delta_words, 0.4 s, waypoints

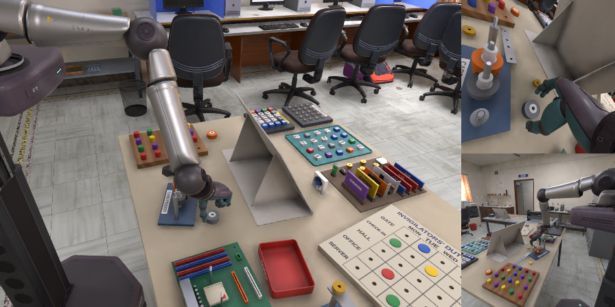R -30 711 713, 0 100 0, 54 0 84, 64, tips 15 8 124, 24 86 125, 6 86 126, -10 41 61, -22 40 56. Camera 749, 2 57 82, 100 -4 0

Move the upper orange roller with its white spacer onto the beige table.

R left 15 up 81 away 11 cw 3 open 1t500500500i499500500m500501500r500500503l500500502
